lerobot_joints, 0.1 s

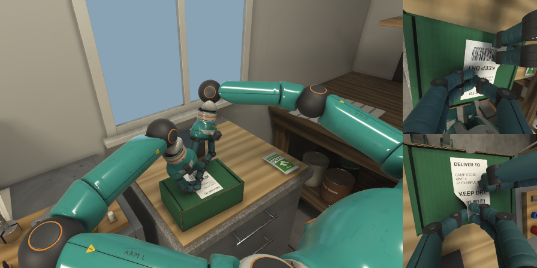R joints 124 28 -81 58 125 -84 -36, 527 98 994, -22 32 -92, 0 95 33, 0, tips 0 -10 145, 12 7 146, -12 8 147. L joints 99 77 -60 115 -73 75 -22, 470 143 981, 8 -38 -92, 9 -92 38, 0, tips 0 8 145, 12 0 144, -12 1 144. Torso joints 413. Base. Camera -37 392 1504, 75 -41 -53, -49 -87 -3
{"right_j1.pos": 124.1, "right_j2.pos": 27.9, "right_j3.pos": -81.4, "right_j4.pos": 58.1, "right_j5.pos": 124.6, "right_j6.pos": -83.8, "right_j7.pos": -36.3, "right_grip.pos": 0, "right_thumb_x.pos": 0.0, "right_thumb_y.pos": -10.4, "right_thumb_z.pos": 145.2, "right_index_x.pos": 11.5, "right_index_y.pos": 6.6, "right_index_z.pos": 146.4, "right_middle_x.pos": -11.5, "right_middle_y.pos": 7.7, "right_middle_z.pos": 146.5, "left_j1.pos": 99.4, "left_j2.pos": 77.5, "left_j3.pos": -59.6, "left_j4.pos": 114.9, "left_j5.pos": -73.0, "left_j6.pos": 74.6, "left_j7.pos": -22.5, "left_grip.pos": 0, "left_thumb_x.pos": 0.0, "left_thumb_y.pos": 8.1, "left_thumb_z.pos": 145.1, "left_index_x.pos": 11.5, "left_index_y.pos": 0.4, "left_index_z.pos": 144.3, "left_middle_x.pos": -11.5, "left_middle_y.pos": 0.8, "left_middle_z.pos": 144.4, "t1.pos": 412.6, "forward.pos": 0.0, "left.pos": 0.0, "turn_left.pos": 0.0}

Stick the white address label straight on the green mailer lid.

{"right_j1.pos": 126.6, "right_j2.pos": 23.2, "right_j3.pos": -83.5, "right_j4.pos": 51.9, "right_j5.pos": 123.3, "right_j6.pos": -89.3, "right_j7.pos": -35.8, "right_grip.pos": 14, "right_thumb_x.pos": 0.0, "right_thumb_y.pos": -22.4, "right_thumb_z.pos": 145.2, "right_index_x.pos": 11.5, "right_index_y.pos": 18.6, "right_index_z.pos": 146.4, "right_middle_x.pos": -11.5, "right_middle_y.pos": 17.7, "right_middle_z.pos": 146.5, "left_j1.pos": 98.8, "left_j2.pos": 77.1, "left_j3.pos": -60.1, "left_j4.pos": 114.7, "left_j5.pos": -74.0, "left_j6.pos": 74.0, "left_j7.pos": -22.5, "left_grip.pos": 0, "left_thumb_x.pos": 0.0, "left_thumb_y.pos": 5.5, "left_thumb_z.pos": 144.4, "left_index_x.pos": 11.5, "left_index_y.pos": -1.7, "left_index_z.pos": 146.1, "left_middle_x.pos": -11.5, "left_middle_y.pos": -1.7, "left_middle_z.pos": 145.9, "t1.pos": 412.2, "forward.pos": 0.1, "left.pos": 0.0, "turn_left.pos": 0.0}
